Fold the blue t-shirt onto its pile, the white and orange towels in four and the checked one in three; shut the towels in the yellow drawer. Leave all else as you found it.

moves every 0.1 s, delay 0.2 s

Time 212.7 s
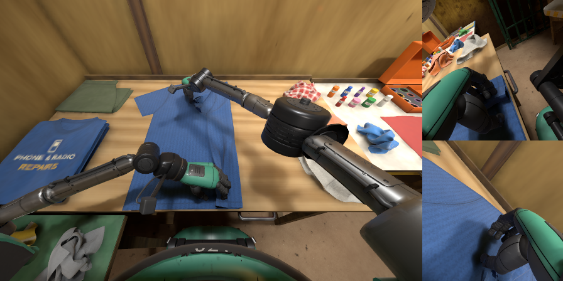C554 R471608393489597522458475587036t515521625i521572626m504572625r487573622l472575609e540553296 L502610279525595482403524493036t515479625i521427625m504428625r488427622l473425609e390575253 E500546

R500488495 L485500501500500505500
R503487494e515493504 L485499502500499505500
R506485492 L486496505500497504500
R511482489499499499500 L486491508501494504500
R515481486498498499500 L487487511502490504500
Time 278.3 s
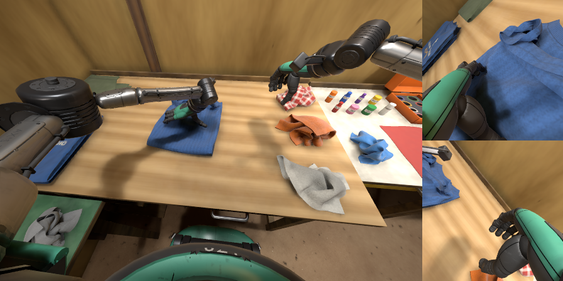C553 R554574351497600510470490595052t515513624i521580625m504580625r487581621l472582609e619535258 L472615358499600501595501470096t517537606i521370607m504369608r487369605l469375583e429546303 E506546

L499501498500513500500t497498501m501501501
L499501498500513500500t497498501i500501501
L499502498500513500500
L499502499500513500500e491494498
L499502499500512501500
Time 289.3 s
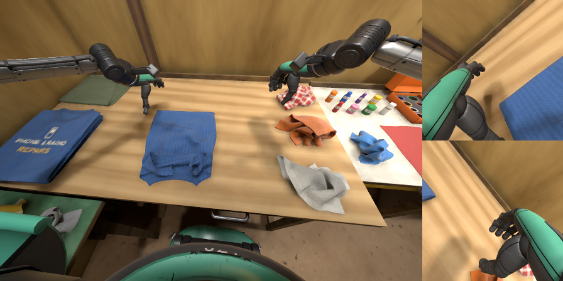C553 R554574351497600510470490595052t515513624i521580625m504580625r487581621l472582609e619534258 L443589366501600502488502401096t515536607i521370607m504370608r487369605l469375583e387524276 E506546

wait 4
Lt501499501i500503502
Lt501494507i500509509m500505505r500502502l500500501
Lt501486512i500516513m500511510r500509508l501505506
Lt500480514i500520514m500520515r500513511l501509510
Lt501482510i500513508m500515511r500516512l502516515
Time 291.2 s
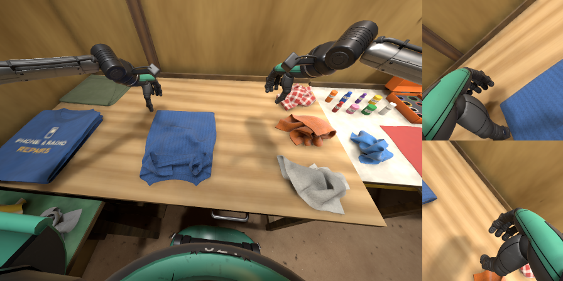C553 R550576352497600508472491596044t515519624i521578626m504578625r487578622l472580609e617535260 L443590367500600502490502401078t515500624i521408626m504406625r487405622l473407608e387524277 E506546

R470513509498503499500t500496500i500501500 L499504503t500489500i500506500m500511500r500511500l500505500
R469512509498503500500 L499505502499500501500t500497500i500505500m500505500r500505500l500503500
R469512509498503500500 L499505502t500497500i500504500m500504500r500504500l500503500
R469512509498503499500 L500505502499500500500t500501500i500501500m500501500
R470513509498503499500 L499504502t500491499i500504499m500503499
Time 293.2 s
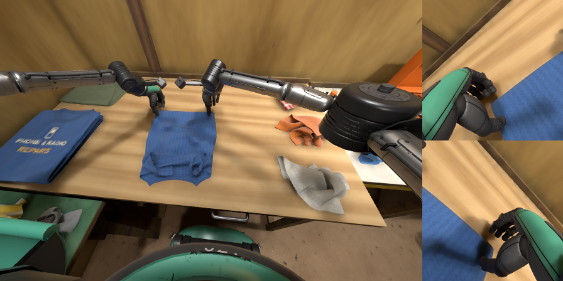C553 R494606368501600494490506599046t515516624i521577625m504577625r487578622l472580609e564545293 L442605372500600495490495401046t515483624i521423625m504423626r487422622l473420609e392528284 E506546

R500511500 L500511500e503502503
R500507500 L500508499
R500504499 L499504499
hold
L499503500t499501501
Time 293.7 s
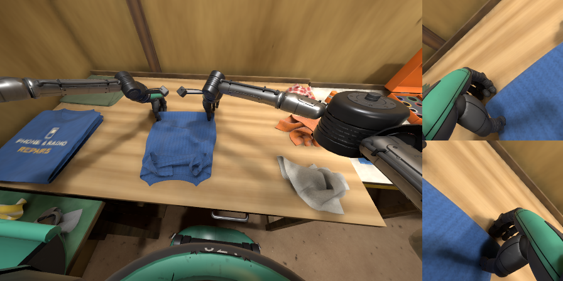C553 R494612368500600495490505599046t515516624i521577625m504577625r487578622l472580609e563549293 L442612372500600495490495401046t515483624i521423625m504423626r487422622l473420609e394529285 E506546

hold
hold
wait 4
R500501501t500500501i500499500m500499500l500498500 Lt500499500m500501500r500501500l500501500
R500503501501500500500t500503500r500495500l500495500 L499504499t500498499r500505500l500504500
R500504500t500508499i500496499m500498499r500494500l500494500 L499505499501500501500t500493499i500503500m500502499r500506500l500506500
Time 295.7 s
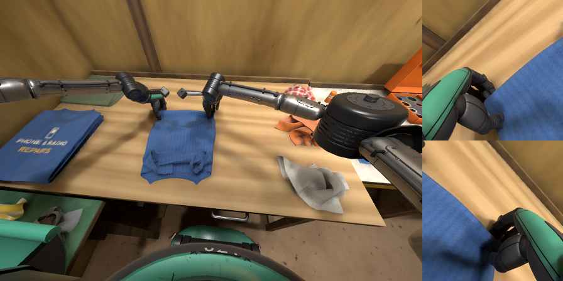C553 R494613368500600495490505599017t516536621i521566624m504570624r487569622l472571609e563550293 L442612372499600495490495401032t515476624i521430625m504428625r487430622l472428609e394530286 E506546

Rt499495503 Lt501486497i500506498m500504499l500503500
Rt499493502i500501500r500499500l500499500 Lt501489498i500506499m500503500r500503500l500503500
Rt499490502i500503500m500501500r500503500l500503500 Lt501493499i500504499
Rt499487503i500504501m500502501r500505500l500505500 Lt500497500i500502500r500503500l500503500
Rt499488503 Lt500500501r500503500l500503500
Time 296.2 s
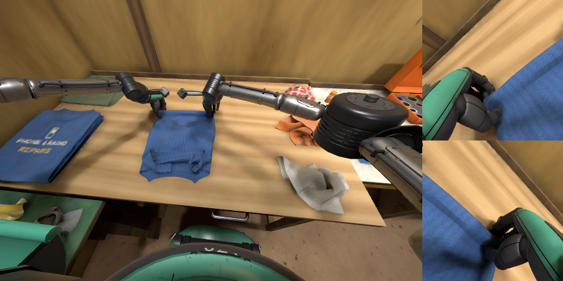C553 R494613369500600496490504599013t516538622i521565625m504567625r487564622l472566609e563550293 L442612372499600496490495401018t515468622i521436624m504433624r487435622l472433609e394530286 E506546

Rt499488502 Lt500501501i500500501
Rt500494501i500498500m500498500r500499500l501499500 Lt500501501
Rt500495501i500498500 Lt500502501r500501500l500501500
Rt500500501i500497500m500497500r500497500l500497500 Lt500500501m500502500r500502500l500501500
Rt500503500i500497499m500499499r500494500l500494500 Lt501495499i500504499m500503500
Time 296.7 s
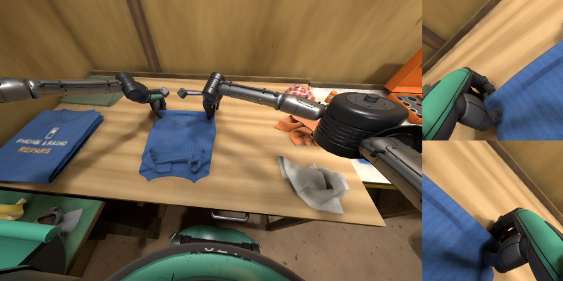C553 R494613369500600496490504599026t515528624i521568626m504569626r487569622l472571609e563550293 L442612372499600496490496401018t515468623i521436625m504434624r487438622l472437609e394530286 E506546

Rt501513497i500492498m500496499r500494500l500494500 L499504499500500500500t501494499i500505499m500503500l500501500
Rt502521493i500488497m500494498r500495500l500495500 Lt500495499m500503500r500501500l500502500
Rt502517495i500492498 Lt500498500i500502500r500501500
Rt501512496i500493498m500496499r500498500l500498500 Lt500497500i500503500r500502500
Rt501509497m500497499r500497500l500498500 Lt501493498i500505499m500503499l501501500
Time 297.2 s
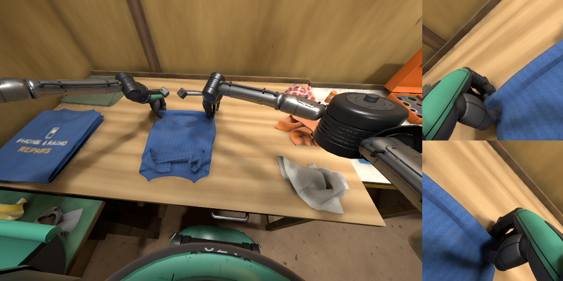C553 R494613368500600495490505599010t516537622i521561624m504564624r487562622l472564609e563550293 L442612372499600496490496401014t515466623i521438625m504436625r487440622l472438609e394530286 E506546

Rt501512496i499492498m500496499l500498500 Lt501490497i500507498m500504499l501502500
Rt502515494i499490497m500495499l500498500 Lt502484495i500510497m500506499r500501500
Rt502519492i499488496m500494498r500498500l500498500 Lt502481493i499511496m500505498r500501500
Rt503523489i500485494m500492497 Lt503474488i499514494m500507497l500501500
Rt503524489i500484494r500498500l500498500 Lt503474488i499515494m500508497r500502500l500501500
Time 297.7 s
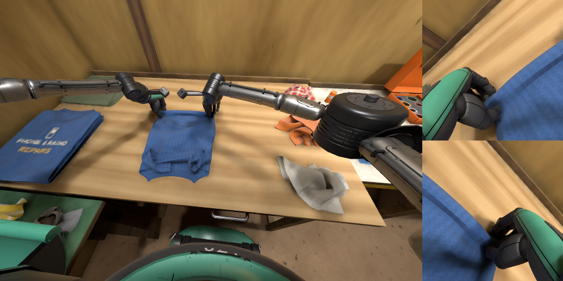C553 R494613368500600496490504599006t516540622i521560624m504561624r487559622l472561609e563550293 L442612372499600496490496401009t515464623i521441625m504439624r488442622l473441609e394530286 E506546

Rt503524488i499483494m501492497r500498500 Lt504474488i499515494
Rt503525488 Li499516494l500501500
Ri499482493m501491497r500498500l500499500 Lt504473487m501509497r500502500l500502500
Rt503525487l500498500 Li499518493
Rt503526487i499481493m500490497r500497499 Lr500502500l500502500
R500503500500500500500 Lt504472486m500510496
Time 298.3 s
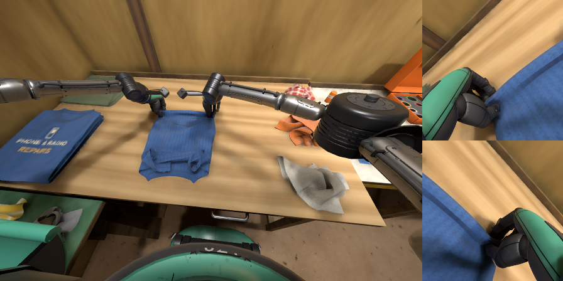C553 R494613368500600496490504599004t516541622i520560625m504560624r487557622l472558609e563550293 L442612372499600496490496401004t515461622i521442625m504440625r488445622l473443609e394530286 E506546

Li501518493l500501500
Rt503527486i500480492m501490496r500498500l500499500
Lr500501500l500501500
Lt503471486i497518492m501510496
Lt503471486
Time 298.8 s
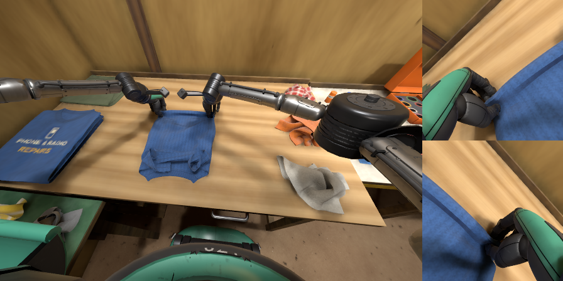C553 R494613368500600496490504599003t516541622i519560625m504559625r487555622l472556609e563550293 L442612372499600496490496401004t516461622i523443625m504441625r488447622l473445609e394530286 E506546

R500501500r501498499l501499500 L499503500l500501500
R500500499 L498501499i498519492m500511496r500501500
R500497498 L498498498
R500492496 L498494496
R500488495 L498489495t504471485i502520492
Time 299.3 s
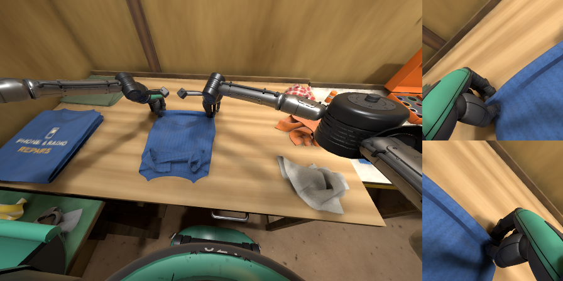C553 R494613368500600496490504599003t516541622i519560625m504558625r487554622l473555609e563549293 L442612371499600496490496401004t515460623i520442625m504441625r488448622l472446609e393530285 E506546

R500485494r500499500e506490501 L499485494i502520492l500501500
R500484493 L499485493t504470485m501511495
R500484493 L499485493r500501500
R500485494 L499485494i500520492
R501486495 L499487495
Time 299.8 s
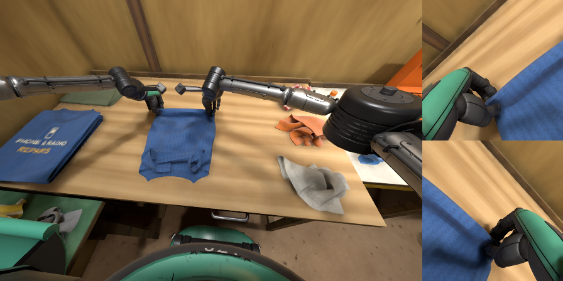C553 R494606365500600496490504599003t516541622i519560625m505558625r488553622l473555609e567546293 L441606369499600496490496401003t515460623i520443625m504442626r488448622l472447609e391528282 E506546

R500489495 L500490496i499521491
R500492497 L500493497t502469484i492518492m501512495r500501500l500501500
R500496498 L500496498
R500498499 Li496520491
hold
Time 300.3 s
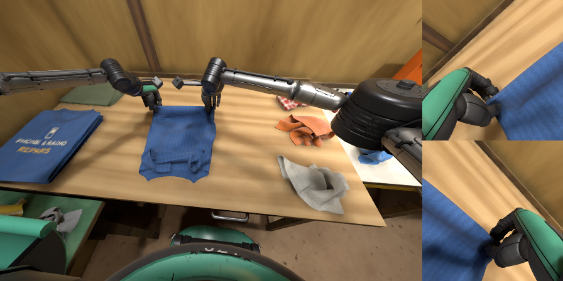C553 R494600363500600496490504599003t516541622i519560625m505558625r488553622l473555609e569543293 L441600366499600496490496401003t516460623i524444626m504442626r488449622l472447609e388526279 E506546

hold
hold
R500496498501500500500 L500496498501500500500
R500492496502500500500 L499491496502500500500
R500485493504500500500 L499484494504500499500
R500479491505500501500 L499479491505499499500
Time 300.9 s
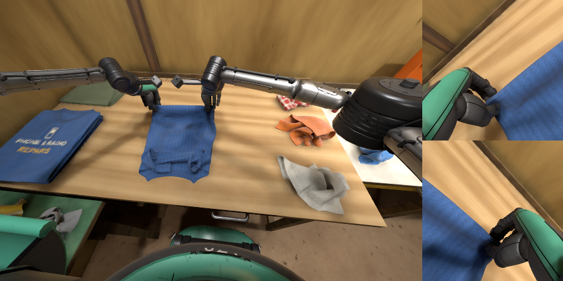C553 R494598362500600497490503599003t516541622i519560625m505558625r488553622l473555609e569543293 L441598365499600497490497401003t515460623i522443626m504442626r488450622l472448609e388526278 E506546

R499474489506500501500i501479492e511487499 L499475489506499500500e489496483
R500472488507500500500 L499472489507499500500e489495483
R499471487508500500500t503527486 L498471488507499499500
R499470487507501501500t503528486m500490496r500499500 L498471488507499499500
R499471488507500501500 L498471488507499500500
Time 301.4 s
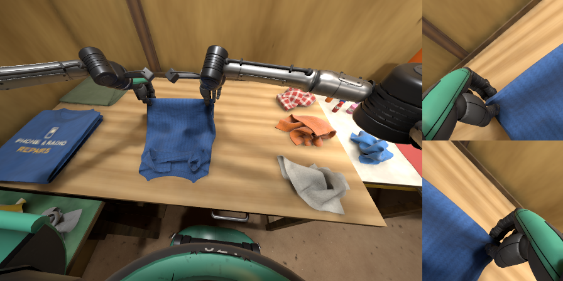C553 R494586357499600508490492599003t516541622i519560626m505558625r488553622l473555609e575538292 L440586361500600508492508401003t515460623i522443626m504442626r488450622l472448609e383525270 E506546

R499472488507500501500l500499500 L499471489508499500500
R499471488507500501500i501478491r500498499 L499471489508499499500
R500471488507500500500e505486498 L499472489507499499500
R500471489507500500500e504486498 L499471490507499499500
R499470491507500501500e503487498 L499471492507499500500
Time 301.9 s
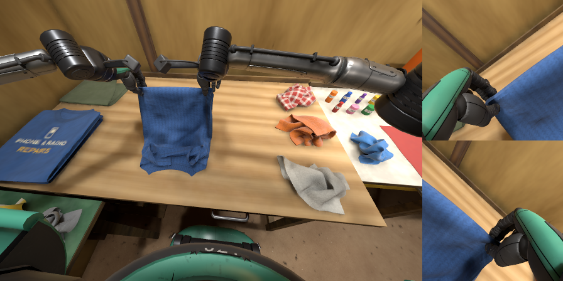C553 R493570351497598522490478597002t516542622i520560626m504558625r487553622l473554609e579533291 L439570355501597522494522403002t515460623i522443626m504441626r488450622l472448609e377527260 E506546

R500470494507500501500t503528486e502488498 L499470496507499500500
R501470497507500501500e502489498 L500470498507499500500
R501470500508500501500m501489495e501488498 L501470500507499500500
R500470501508500500500 L501470502507499500500
R500469501507500500500t503528485l500499500 L500470502508499500500
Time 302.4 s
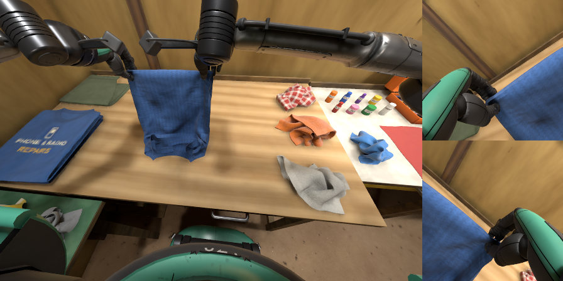C553 R493554348496594535491465593002t517542622i520561626m504558625r487553622l473554609e582526289 L439554353501594535496535407002t515460623i522443626m504441626r488450622l472448609e375528254 E506546

R500469501507500501500r500498500 L500469502508499500500
R501469501508500501500 L500469502508499500500
R501469501508500501500e501488497 L500469503507500500500
R501469501507500501500e500487497 L500470503507500500500
R501469501507500501500e500488497 L500470502508499499500m501513494
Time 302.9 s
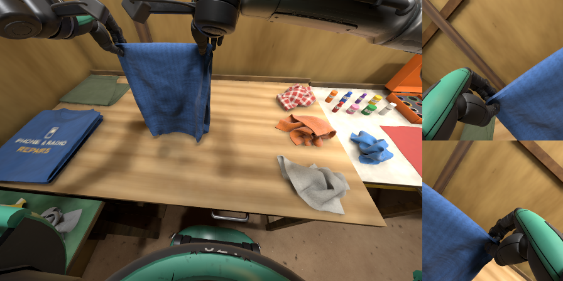C553 R493538349495588548491452587002t517543622i520561626m505558626r487552622l473553609e582520288 L439538354500588548498548412002t515459623i522443626m504441626r488450622l472448609e375526254 E506546

R501470501508500501500e500489497 L500470502508499499500
R501470501508500501500 L500470502507499500500t505470485
R501472501507501501500 L500472502507499500500
R501475501506501500500 L500475501507499500500
R501482501505500500500 L500482501505499500500i498522491
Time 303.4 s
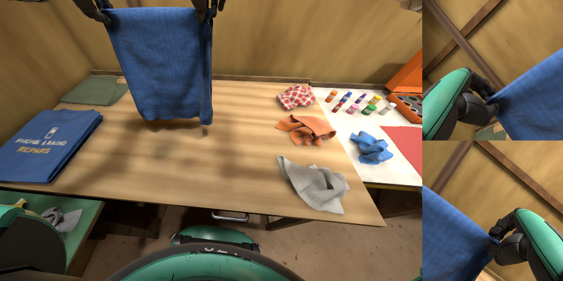C553 R494522351494580559492441580002t517543622i520561626m505559626r487552622l473553609e583514287 L439522356500581559499559419002t515459623i522442626m503441627r488450622l472448609e376524255 E506546

R501489501 L500488501
R501494500 L500494501501500500500l500501500
R500498500501500500500 L500498500501500500500i499523490m501514493r500501500
hold
R500500499
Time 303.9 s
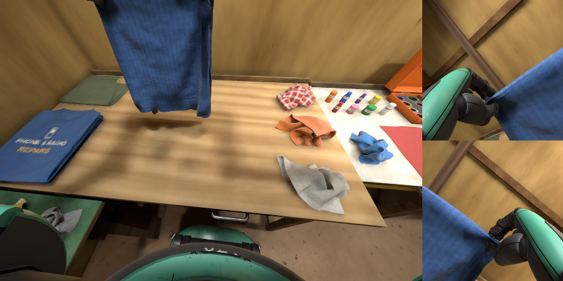C553 R494515351494577564492436577002t517543622i520561626m505559626r487552622l473553609e582512286 L439514357500577564500564423002t514459623i520442626m503441627r488450622l472449609e376522256 E506546

Lt504469484
hold
R501499499
L500499499
hold
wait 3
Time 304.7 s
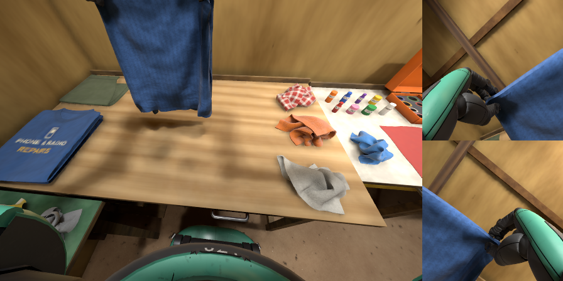C553 R494515351494577564492436576002t517543622i520561626m505559626r487552622l473553609e582512286 L439514357500577564500564423002t516459623i525443627m503441627r488451622l472449609e376522256 E506546

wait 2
R501499499 L501499500
R505499499500501500500 L505499501500501500500 B500500504
R510499499500502500500 L510500503500502500500e502493503 B500501509
R514499499500503500500 L514500504500503500500 B501501513
R514499499500503500500 L515499504500503500500 B501501515
R513500499500503500500e508497495 L514500504500503500500 B501501514
R510500499 L510500502 B500501510
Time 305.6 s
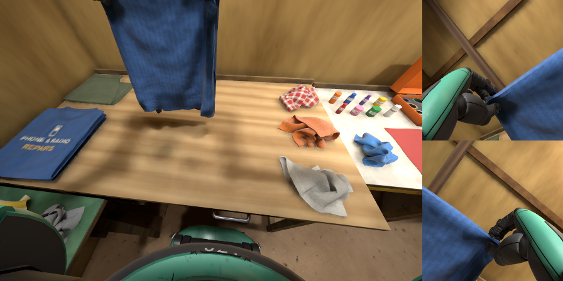C553 R498514351495577564494436576002t517543622i520561626m505559626r487552622l473553609e584512285 L443514358501577564498564423002t516459623i525443627m503441627r488451622l472449609e377520258 E506546

L504499500
R502499499 L502499500 B500500502
R503500499500501500500 L503499500500501500500 B500500502
R505500499 L505500501 B500501504
R507500499500501500500 L506500502500501500500 B501501506
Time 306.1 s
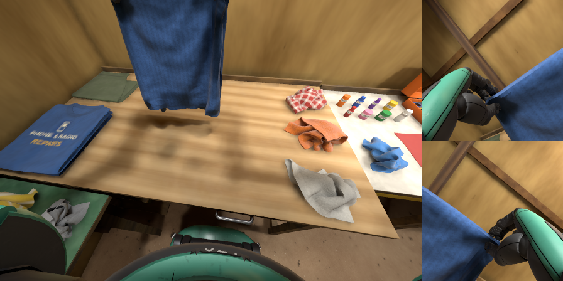C553 R502514351497577564496436576002t517543622i520561626m505559626r487552622l473553609e587511284 L448514359503577564496564423002t516459623i525443627m503441627r488451622l472449609e379518260 E506546

R507499499500502500500 L507499502500502500500 B501501507
R509500499 L510499502 B500500509
R511499498500502500500 L512499502501502500500 B500501510
R513499497500503500500 L513499502501502500500 B501501512
R513499497500503500500 L514499503500503500500 B501501513
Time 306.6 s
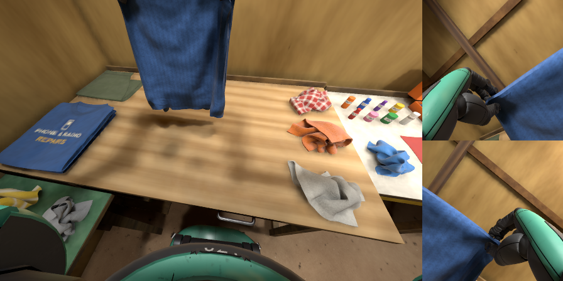C553 R505514350499577564498436577002t517543622i520561626m505559626r487552622l473553609e590512282 L452514360505577564494564423002t516459623i525443627m503441627r488451622l472449609e380516262 E506546

R514500498500503500500 L514500504500503499500 B501501515
R516499498500503500500 L517500503500503500500 B501501515
R516499497500504500500 L517499502500503500500 B501501516
R517499496500504500500e510499493 L518499502500504500500e508491508 B501501517
R518499496500504500500e511499492 L519499503500504500500 B501502517
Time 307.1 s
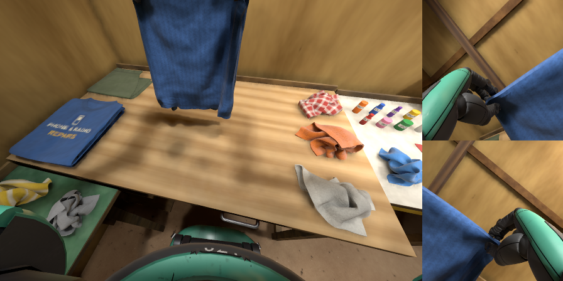C553 R513514349502577564502436577002t517543622i520561626m505559626r487552622l473553609e594513280 L459514362508577564490564424002t516459623i525443627m503441627r488451622l472449609e383514267 E506546

R517499496500503500500e511500492 L519499503501504500500 B501502517
R517500496500504500500e511500492 L519500502500504500500 B501502518
R517499495500504500500 L519499502500503500500 B501501518
R518500495500504500500 L519500502500503500500 B501501518
R518500495500503500500 L519500501500504500500 B501501517
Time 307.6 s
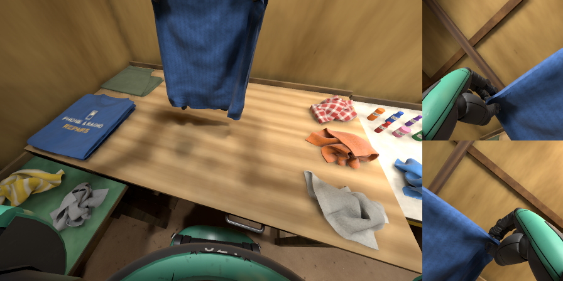C553 R522515348506577564507436576002t517543622i520561626m505559626r487552622l473553609e599513276 L470514364512577563485564425002t516459623i525443627m503441627r488451622l472449609e387510271 E506546

R517499495500503500500 L519499501500504499500 B501502517
R515499495500504500500 L517499501501503499500 B501502516
R513499495500504500500 L515500501501503500500 B500501515
R513499495500503500500 L514500500500503500500 B500501514
R514500495500502500500 L516499499500503500500 B501501513
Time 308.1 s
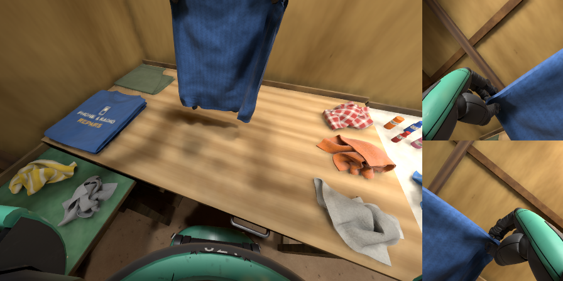C553 R531515345510577563512436576002t517543622i520561626m505559626r487552622l473553609e604514272 L480515365516577562481564426002t516459623i525443627m503441627r488451622l472449609e392508277 E506546

R513500495500502500500 L514498500500502500500 B501501512
R510500497500502500500 L511500501500502500500 B501501511
R508499497500502500500 L509500500500502500500e505496502 B500501509
R506499497500502500500e503498495 L507499499e504495501 B500501507
R505499497 L506499499500501500500 B500500506
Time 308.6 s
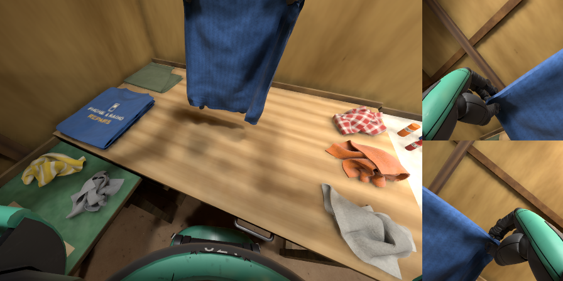C553 R538515343513577563515436575002t517543622i520561626m505559626r487552622l473553609e608516269 L488515365519577561477564427002t516459623i525443627m503441627r488451622l472449609e396506280 E506546

R504498497500501500500 L505498499 B501500504
R503500498500501500500 B500500503
R502500500
L500500500
R501499499
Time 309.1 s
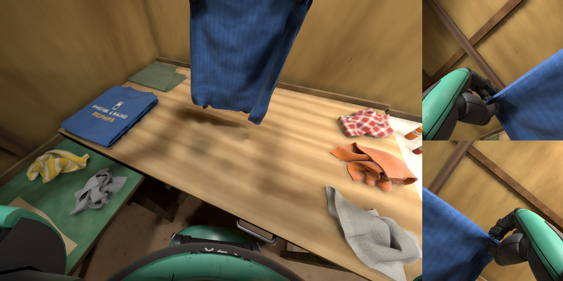C553 R541514342514577562517436575002t517543622i520561626m505559626r487552622l473553609e609515267 L491514365520577561476564427002t516459623i525443627m503441627r488451622l472449609e398504281 E506546

R502499499 L502499499500501500500 B500500501
R503500499 L503499500 B501500502
R503500498500501500500 L503500500 B501500503
R503500498 L503500500501501500500 B500501504
R503499498500501500500 L504499499 B500501504
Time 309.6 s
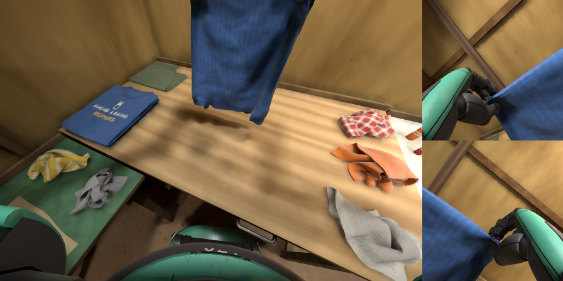C553 R541514342514577563517436575002t517543622i520561626m505559626r487552622l473553609e610515267 L492514365521577561475564427002t516459623i525443627m503441627r488451622l472449609e398504281 E506546

R503498497 L504498498500501500500 B500500504
R505499497500501500500 L505499499 B500500505
R507500498500502500500 L507500500500501500500 B500500506
R506500498 L508500500500502500500 B501501506
R505499497500501500500 L507499500 B501501506
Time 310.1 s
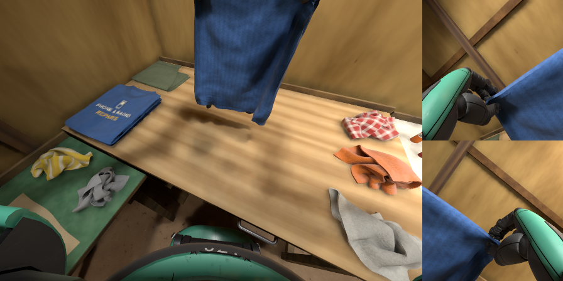C553 R543514341515577562519436575002t517543622i520561626m505559626r487552622l473553609e611515266 L494514365521577561474564428002t516459623i525443627m503441627r488451622l472449609e400504282 E506546

R506499497500501500500 L506499500500501499500 B500501507
R507499496500502500500 L507499499500501499500 B500500508
R508499495 L509499498500502500500 B500500508
R508499496501502500500 L510500499 B501501508
R508500497500502500500 L509500500500502500500 B501501508
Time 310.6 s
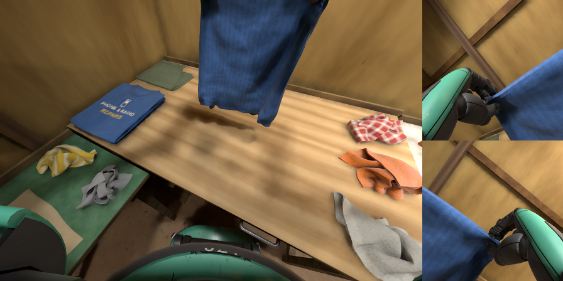C553 R547514339517577562520436574002t517543622i520561626m505559626r487552622l473553609e613516264 L498514364523577560473564428002t516459623i525443627m503441627r488451622l472449609e402503284 E506546

R507500497500502500500 L508500500501502500500 B501501508
R507500496500502500500 L508500499501502500500e505495501 B500501509
R508499495500502500500 L510499498500502500500e506495502 B500501509
R509499495500502500500 L510498498 B500500509
R509499495500502500500 L510499498500502500500 B500500509
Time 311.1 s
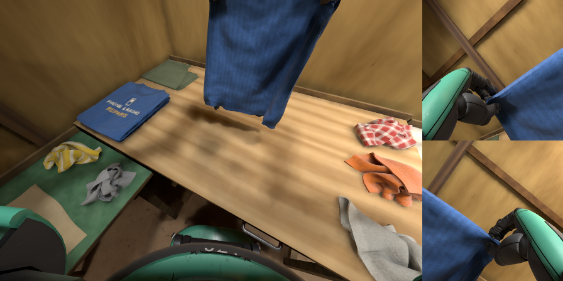C553 R551515338519577561523436573002t517543622i520561626m505559626r487552622l473553609e614517261 L503515364525577559470564430002t516459623i525443627m503441627r488451622l472449609e405502285 E506546

R507500496500502500500 L508500499 B501501509
R506500497500502500500 L507500500500502499500 B501501509
R497500502500500500500 L497501502500500500500
hold
hold
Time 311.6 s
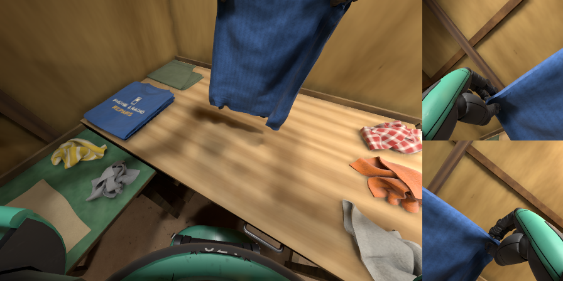C553 R555515336520577561525436572002t517543622i520561626m505559626r487552622l473553609e615517259 L507514364526577559468564430002t516459623i525443627m503441627r488451622l472449609e406502287 E506546

hold
hold
hold
hold
hold
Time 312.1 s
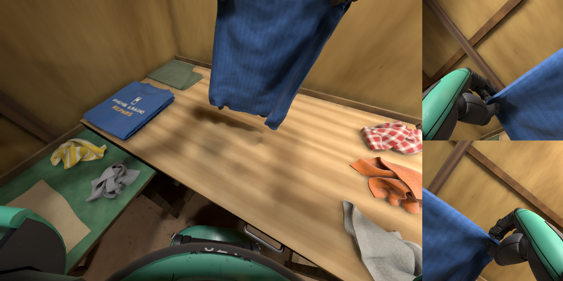C553 R555515336520577561525436572002t517543622i520561626m505559626r487552622l473553609e616517259 L507515364526577559468564430002t516459623i525443627m503441627r488451622l472449609e407502287 E506546

hold
L498499500
hold
hold
hold
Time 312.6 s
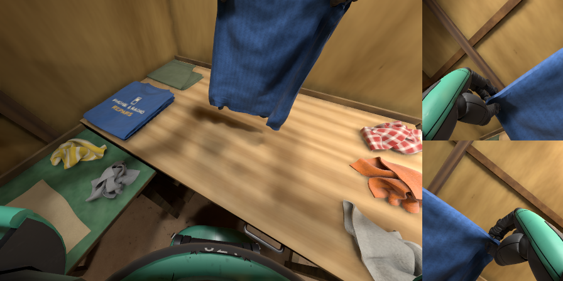C553 R555515336520577561525436572002t517543622i520561626m505559626r487552622l473553609e616517259 L507515364526577559468564430002t516459623i525443627m503441627r488451622l472449609e407502287 E506546

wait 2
R499500500 L499500500
R499506501 L499507501
R499512503499500500500e500511503 L499514503499500500500e500511504
R499514504e500514505 L498516504e500514504
R499508503499500500500 L499509503499500500500
hold
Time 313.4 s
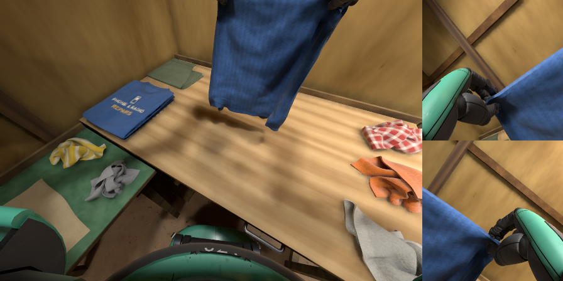C554 R555516336520577560525437573002t517543622i520561626m505559626r487552622l473553609e616517259 L508517364526577558468564430002t516459623i525443627m503441627r488451622l472449609e407502287 E506546

hold
hold
hold
E502498
E515485
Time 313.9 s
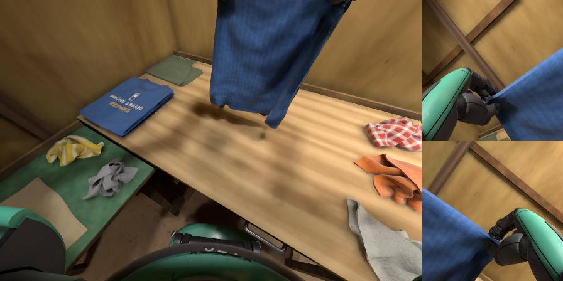C554 R554516336520577560525437573002t517543622i520561626m505559626r487552622l473553609e616518259 L507516363526577558468563430002t516459623i525443627m503441627r488451622l472449609e407502287 E506546

R500499500 L500499500 E535465
E548452
E542458
hold
hold
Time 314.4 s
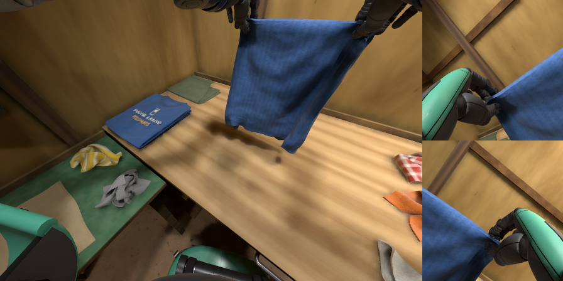C546 R568518326528578557535437569002t517543622i520561626m505559626r487552622l473553609e619520241 L526519360534577553459563435002t516459623i525443627m503441627r488451622l472449609e416505298 E514538

hold
hold
hold
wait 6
L500499499e500510505
Le502523511
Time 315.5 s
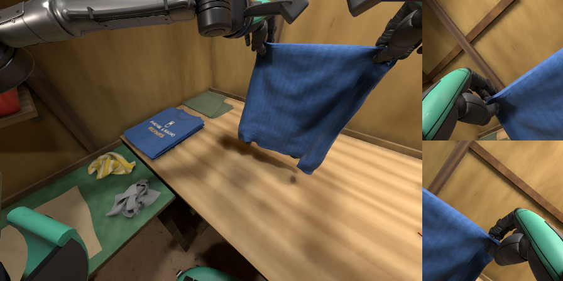C542 R574520321532578555539437567002t517543622i520561626m505559626r487552622l473553609e619522233 L534520357537577551455563437002t516459623i525443627m503441627r488451622l472449609e420506302 E517534

Le502530513
Le504532513
Re500499500 L500499500e506533512
Le507532510
Le509533509
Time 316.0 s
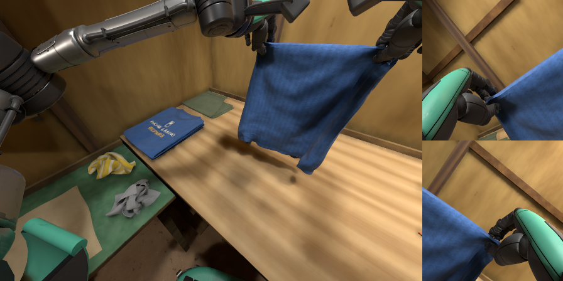C542 R574520321532578555539437567002t517543622i520561626m505559626r487552622l473553609e619522233 L534520357537578551455563437002t516459623i525443627m503441627r488451622l472449609e421517307 E517534

Le512534508
Le514535507
Le517534505
L501499499501500500500e518535503
Le522534502
